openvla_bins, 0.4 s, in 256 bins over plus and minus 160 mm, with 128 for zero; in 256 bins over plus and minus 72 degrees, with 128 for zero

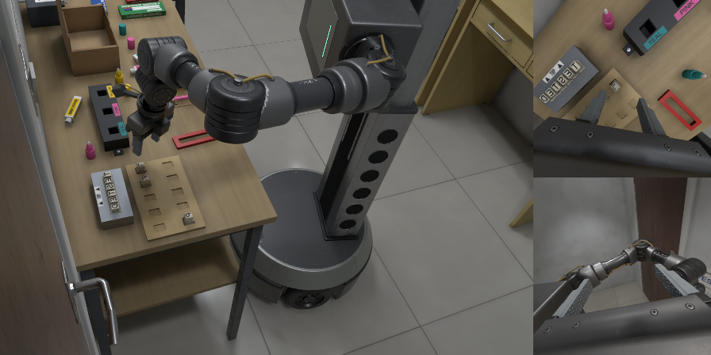R -8 -448 1131, 16 81 -56, -96 1 -27, 110. L -293 -83 1291, -27 57 78, 56 -57 61, 54. Base. Camera 1070, 14 -64 -76

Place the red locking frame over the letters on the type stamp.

128 128 128 128 128 128 255 181 91 173 139 88 96 125 128 128 128
